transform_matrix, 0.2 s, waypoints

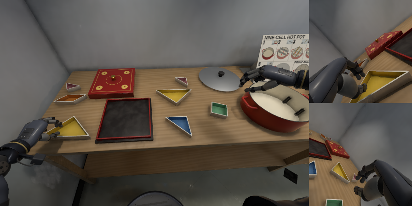R 476 -422 227, 37 33 -87, 64 58 50, 15, tips 15 32 125, 24 62 126, 6 62 125, -10 40 66, -21 39 60. L 452 381 81, 50 -5 -87, -86 8 -50, 16, tips 15 -32 124, 24 -62 125, 7 -62 125, -10 -40 66, -22 -39 60. Base. Camera 129 -9 559, 67 -7 -74, -11 -99 0
right matrix: -0.671 0.643 0.369 0.476 0.741 0.582 0.334 -0.422 0.000 0.498 -0.867 0.227; gripper: 0.015; thumb: 0.015 0.032 0.125; index: 0.024 0.062 0.126; middle: 0.006 0.062 0.125; ring: -0.010 0.040 0.066; little: -0.021 0.039 0.060
left matrix: -0.095 -0.861 0.499 0.452 -0.995 0.083 -0.047 0.381 -0.001 -0.501 -0.865 0.081; gripper: 0.016; thumb: 0.015 -0.032 0.124; index: 0.024 -0.062 0.125; middle: 0.007 -0.062 0.125; ring: -0.010 -0.040 0.066; little: -0.022 -0.039 0.060
base: 0.000 0.000 0.000

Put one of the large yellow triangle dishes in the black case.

right index: 0.023 0.062 0.126; middle: 0.006 0.062 0.126
left matrix: -0.088 -0.863 0.498 0.445 -0.996 0.077 -0.044 0.379 -0.001 -0.500 -0.866 0.077; thumb: 0.015 -0.031 0.124; index: 0.024 -0.063 0.125; middle: 0.007 -0.063 0.125; ring: -0.010 -0.040 0.067; little: -0.021 -0.039 0.060
